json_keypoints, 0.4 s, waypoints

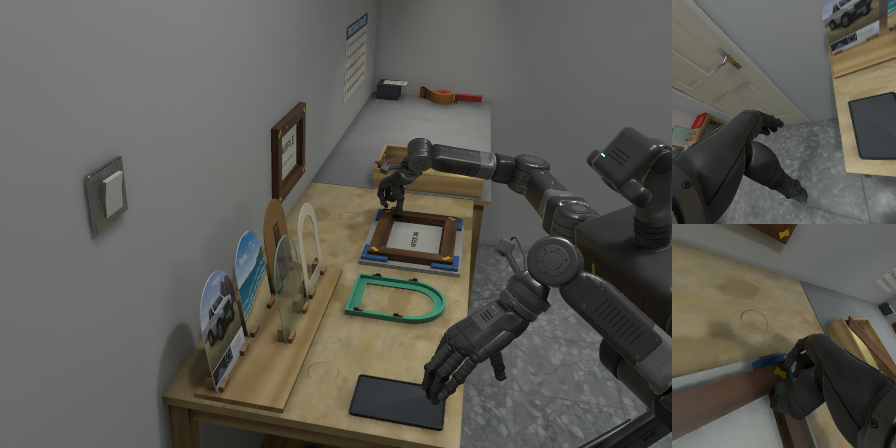R 335 -721 36, -2 5 -100, 27 -96 -6, 12, tips 18 27 107, 18 64 108, 7 43 69, -10 41 61, -22 41 55. L 564 200 194, 0 0 -100, -100 0 0, 96, tips 15 12 123, 21 -106 124, 4 -106 125, -13 -107 122, -28 -104 102. Base. Camera 968 862 804, -26 -86 -43, -96 27 3
{"right": {"points": [336.8, -727.4, 155.9, 330.3, -705.8, 37.0, 338.9, -736.4, 35.2], "thumb": [18.1, 26.9, 107.1], "index": [18.0, 64.0, 107.7], "middle": [6.7, 43.5, 69.4], "ring": [-10.0, 40.8, 61.5], "little": [-21.8, 40.7, 55.0]}, "left": {"points": [563.9, 200.1, 313.6, 505.6, 200.3, 193.7, 621.6, 200.3, 193.4], "thumb": [15.1, 12.0, 123.1], "index": [21.1, -105.6, 124.2], "middle": [4.0, -106.2, 125.3], "ring": [-12.5, -106.9, 121.5], "little": [-28.1, -104.4, 102.2]}, "base": [0.0, 0.0, 0.000]}

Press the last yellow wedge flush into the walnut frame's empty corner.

{"right": {"points": [335.3, -724.6, 144.9, 326.9, -695.9, 27.6, 335.4, -726.0, 23.9], "thumb": [17.3, 27.6, 106.6], "index": [17.9, 65.7, 107.6], "middle": [5.7, 43.4, 74.2], "ring": [-10.0, 40.4, 64.8], "little": [-21.9, 40.7, 58.0]}, "left": {"points": [564.0, 199.9, 313.4, 505.8, 200.2, 193.6, 621.8, 200.2, 193.3]}, "base": [-0.1, 0.0, 0.000]}
